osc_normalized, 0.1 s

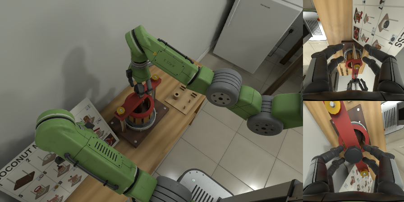R 603 -63 279, 0 0 -100, -94 35 0, 46, tips 18 -31 146, 18 31 147, -18 31 146, -18 -31 147. L 571 222 294, 11 -26 -96, 99 2 11, 50, tips 19 33 146, 18 -33 146, -18 -34 146, -18 33 146. Base. Camera 293 300 928, 30 -45 -84, -78 -62 5

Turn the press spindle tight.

[0.000, 0.000, 0.000, -0.001, 0.002, 0.329, 0.27, 0.000, 0.000, 0.000, 0.000, 0.000, 0.000, 0.000, 0.000, 0.000, 0.000, 0.000, 0.000, 0.000, 0.000, 0.000, 0.000, 0.000, 0.000, 0.20, 0.000, 0.000, 0.000, 0.000, 0.000, 0.000, 0.000, 0.000, 0.000, 0.000, 0.000, 0.000, 0.000, 0.000, 0.000]
